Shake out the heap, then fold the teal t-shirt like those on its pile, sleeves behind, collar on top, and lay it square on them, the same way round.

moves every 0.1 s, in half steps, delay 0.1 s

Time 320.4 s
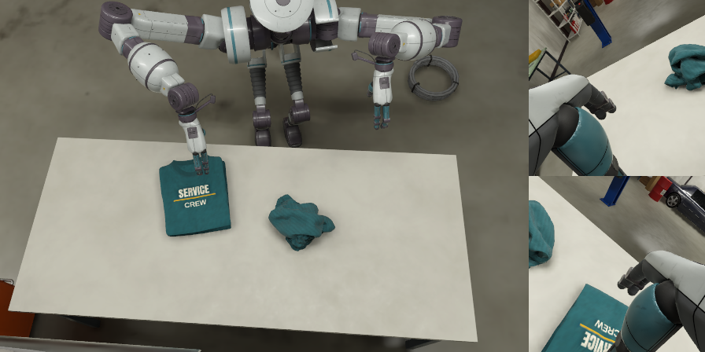C565 R429890455500600501515501401119t521486652i530630654m506630655e348833567 L591872490499600500485500599119t521514652i530370654m506370654e670870580

hold
L490502491500504500500t500497501i500503501m500504500
L472504479500512500500t500493501i500507501m500507500
L450510461500520500500t500490501i500510501m500510500
L435516447500526500500t500489500i500510500m500511500
L424520438500532500500t500495500i500503500m500505500e474498430
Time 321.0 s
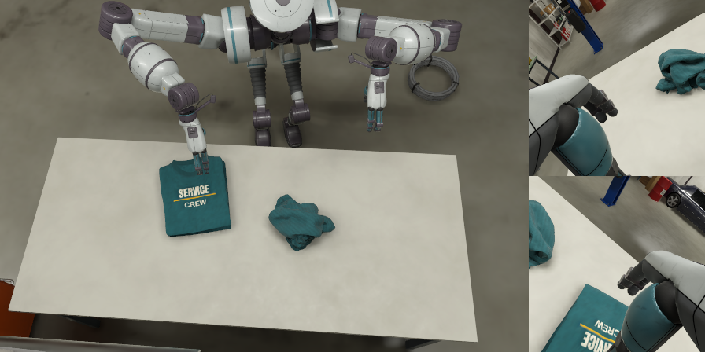C565 R429890455499600501515501401119t521486652i530630654m506630655e348833567 L584873485499600500495500600105t522505653i530380655m506379654e668869575

L423522438500534500500t500496500i500504500m500505500e473500432
L422526440500534500500t500496500i500502500m500501500e472504431
L424528440498534501500t500491501i500505500m500503500e469510433
L424530440498534501500t500499500i500501500m500501500e467514432
L426536441500534502500e467518434
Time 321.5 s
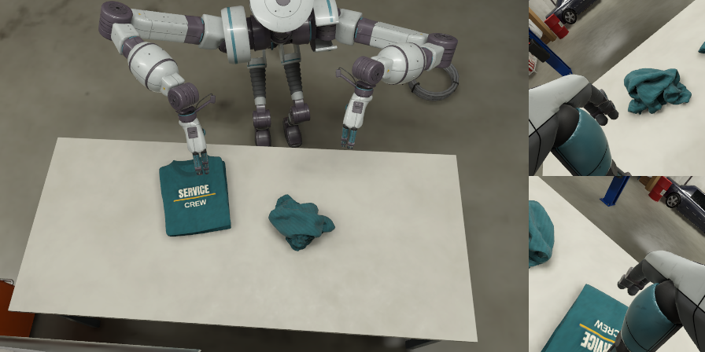C565 R429890455499600501515501401119t521486652i530630654m506630655e348833567 L564880470500600501525500597090t522495654i530386655m506385654e660869556

L427536443500536500500
L429538446498536500500
L428538447498536501500
L430540448500534502500t500501500
L434542449500534502500e458524444
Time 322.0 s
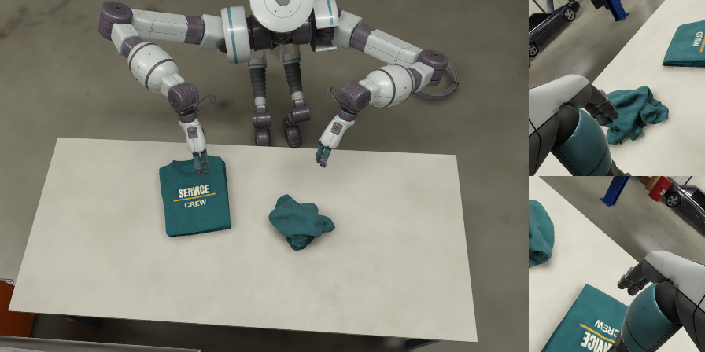C565 R429890455499600501515501401119t521486652i530630654m506630655e348833567 L545889456500600501554499584092t522498653i530386655m506385654e650875539

L436544449498534501500e457520448
L437544454498536500500e453524447
L439546456500536500500
L441550457500534502500
L443554457500534502500
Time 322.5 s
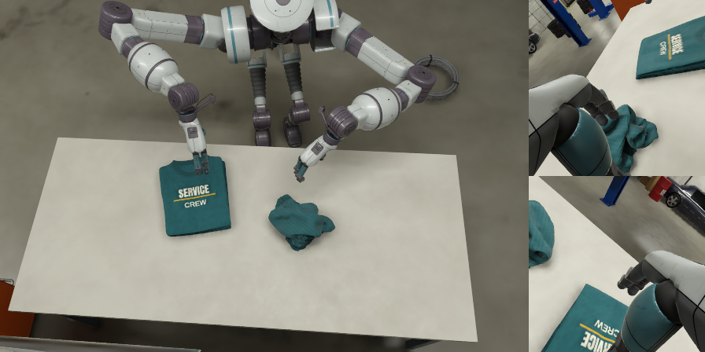C565 R429890455499600501515501401119t521486652i530630654m506630655e348832567 L529900444500600501577499564093t522499653i530386655m506385654e638881524

L444556460500534500500
L444560461498536500500
L445564464498536500500e444536460
L449568465500534502500e444536461
L458560469500528502500
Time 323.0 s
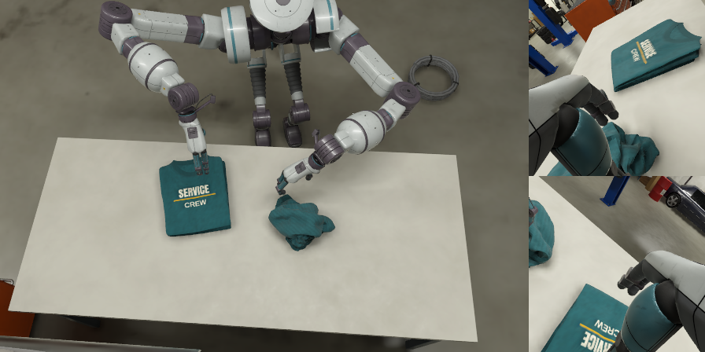C565 R429890455499600501515501401119t521486652i530630654m506630655e348832567 L514916434500600500593500537093t522499653i530386655m506385654e623891513

L468546478500522500500
L482524487498514500500
L493510496
hold
hold
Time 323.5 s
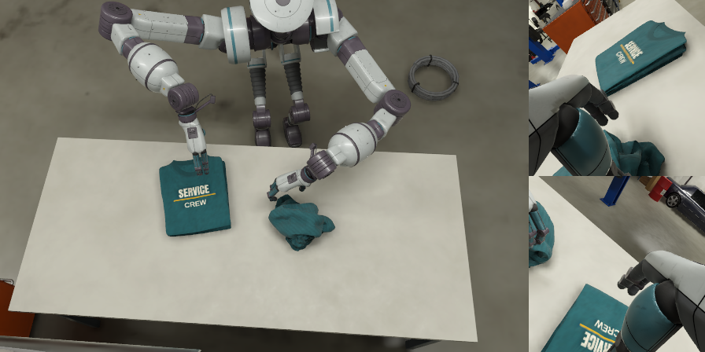C565 R429890455499600501515501401119t521486652i530630654m506630655e348833567 L508924429500600500597500523093t522499653i530386655m506385654e615897507

L500502500
L500518502
L500536502
L500560502
L500574502e504534507
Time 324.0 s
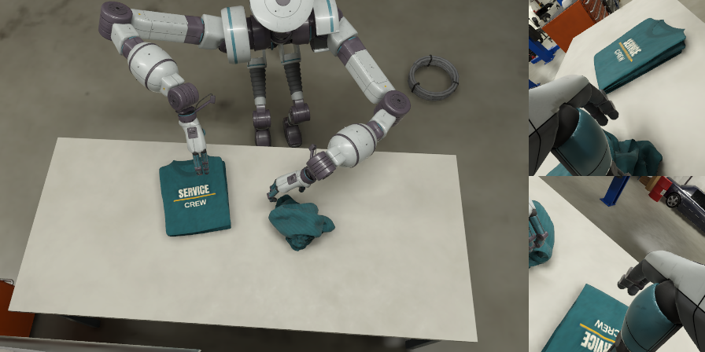C565 R429890455500600501515501401119t521486652i530630654m506630655e348833567 L508927430500600500597500523093t522499653i530386655m506385654e615899508

L497582503e504536507
L497578503e502536507
L499564504e502532507
L500544502500500500500
L500522502
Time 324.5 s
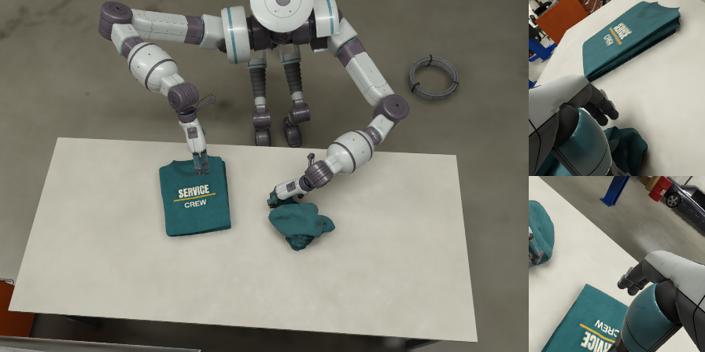C565 R429890455500600501515501401119t521486652i530630654m506630655e348833567 L508947430500600500597500524093t522499653i530386655m506385654e616908510

hold
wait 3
Lt500497500i500501500m500502500
Lt500495500i500504500m500505500
Lt500495500m500505500
Lt500495500i500504500m500505500
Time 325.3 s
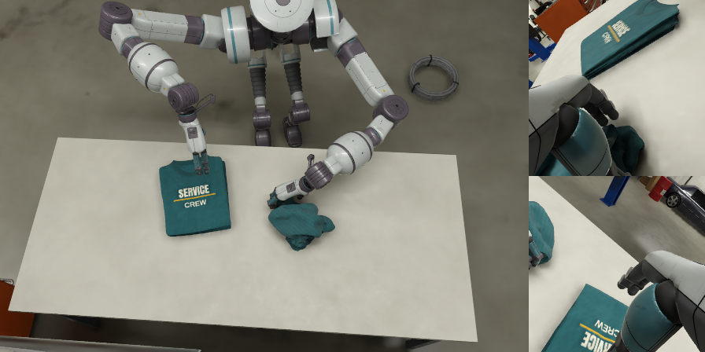C565 R429890455500600501515501401119t521486652i530630654m506630655e348833567 L508949431500600500597500524091t522497653i530386655m506386654e616909510

Lt500495500i500504500m500505500
Lt500495500m500505500
Lt500496500i500504500m500505500
Lt500496500i500504500m500505500
Lt500496500i500504500m500505500
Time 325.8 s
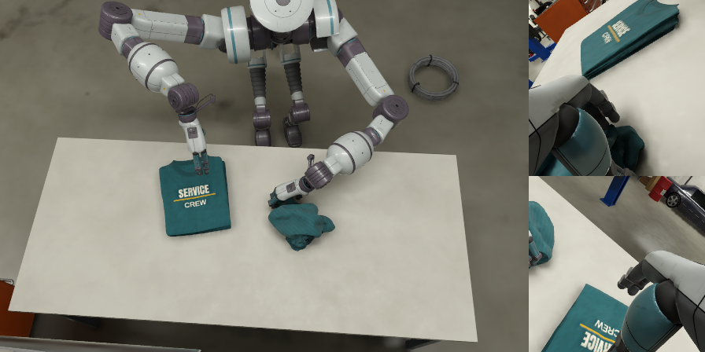C565 R429890455500600501515501401119t521486652i530630654m506630655e348833567 L508949431500600500597500524075t522489653i530393655m506395654e616909510

Lt500496500i500504500m500505500
Lt500496500i500504500m500505500
Lt500496500i500504500m500505500
Lt500496500i500504500m500505500
Lt500496500i500505500m500505500
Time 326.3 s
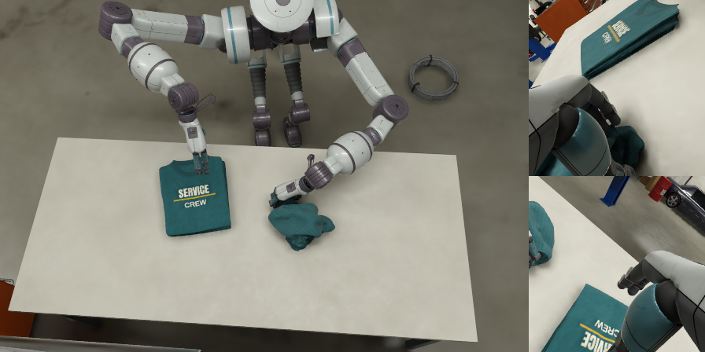C565 R429890455500600501515501401119t521486652i530630654m506630655e348833567 L508949431500600500597500524063t522484653i530399655m506402655e616909510

Lt500496500i500505500m500505500
Lt500496500i500505500m500505500
Lt500496500i500506500m500505500
Lt500496500i500506500m500505500
Lt500496500i500506500m500505500
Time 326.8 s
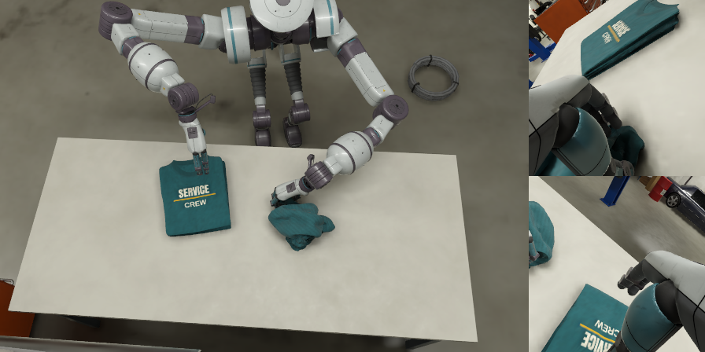C565 R429890455500600501515501401119t521486652i530630654m506630655e348833567 L508949431500600500597500524050t522478653i529406655m506410655e616909510

Lt500496500i500506500m500505500
Lt500496500i500506500m500505500
Lt500496500i500506500m500505500
Lt500496500i500506500m500505500
Lt499495500i500506500m500505500
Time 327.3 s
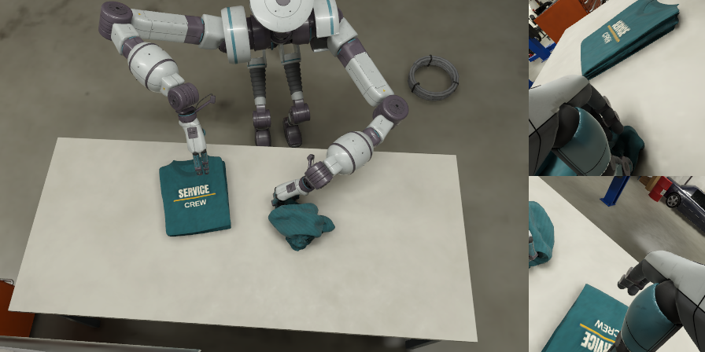C565 R429890455500600501515501401119t521486652i530630654m506630655e348833567 L508949431500600500597500524035t522472653i529416655m506418655e616909510

Lt499495500i500506500m500505500
Lt500495500i500507500m500505500
Lt500495500i500507500m500505500
Lt500495500i500507500m500505500
Lt500495500i500507500m500505500
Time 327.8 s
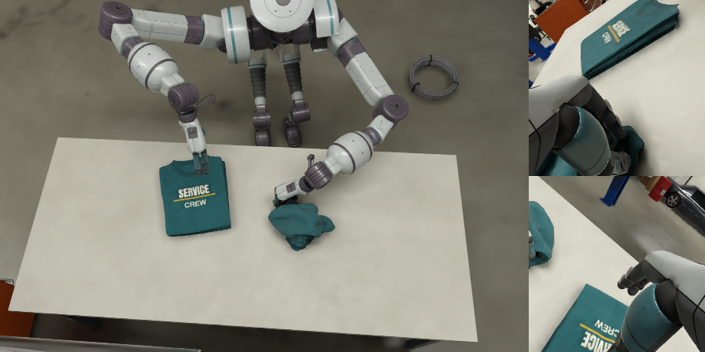C565 R429890455500600501515501401119t521486652i530630654m506630655e348833567 L508949431500600500597500524018t521465653i529427655m506426655e616909510

Lt500495500i500507500m500505500
Lt500495500i500507499m500505500
Lt500494500i500507499m500506500
Lt500494500m500506500
Lt500494500m500506500
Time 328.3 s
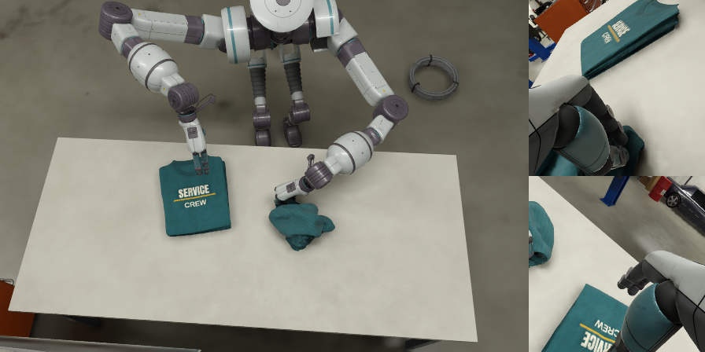C565 R429890455500600501515501401119t521486652i530630654m506630655e348833567 L508949431500600500597500524003t522458653i529436655m506433655e616909510

Lt500494500
Lt500493500
Lt500492499
Lt500491498m500503498
Lt501482494i500511496m500507496
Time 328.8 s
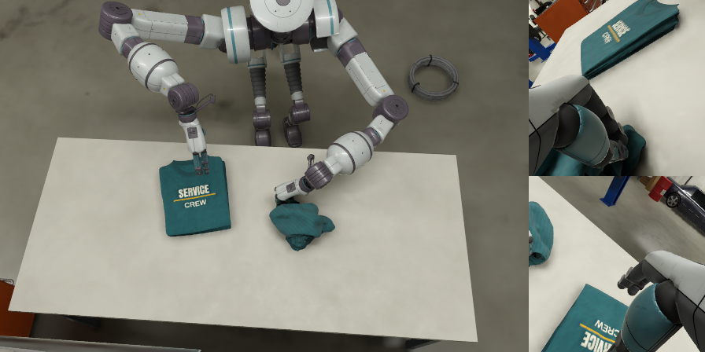C565 R429890455500600501515501401119t521486652i530630654m506630655e348833567 L508949431500600500597500524000t522453655i529437655m506437656e616909510

Lt503472488i499518492m501511493
Lt504465484i498523489m501513492
Lm501513493
Li500522490
hold
hold
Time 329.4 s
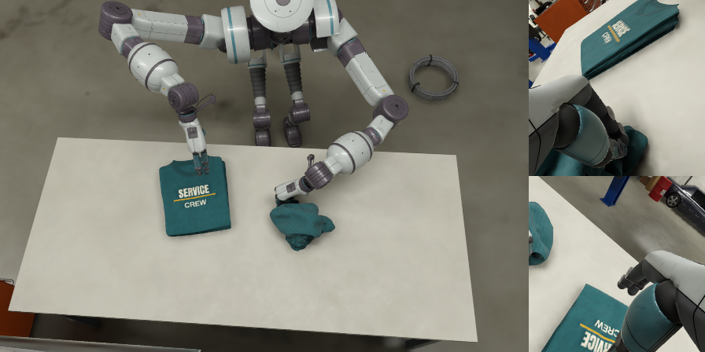C565 R429890455500600501515501401119t521486652i530630654m506630655e348833567 L508949431500600500597500524000t522450654i531439655m504438655e616909510

hold
L500480498
L501458496
L504432493
L504420493e496456491
L506412491e496450491
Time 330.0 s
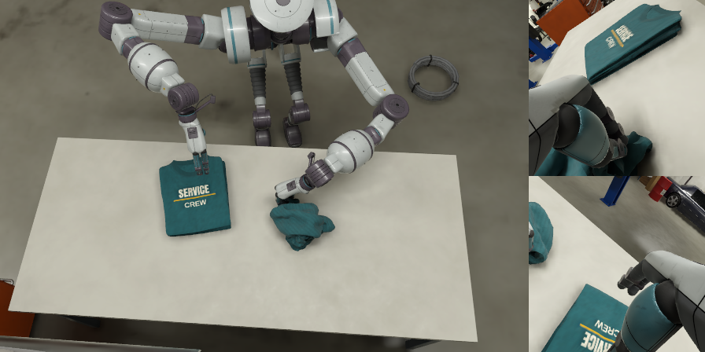C565 R429890455500600501515501401119t521486652i530630654m506630655e348833567 L508942430500600500597500524000t522450654i530438655m504439655e616906509

L509412490500498502500e499454494
L511412490499496506500e503464497
L515412489498494508500e508468502
L517412490498494510500e511468505
L521412491498494510500e511466505
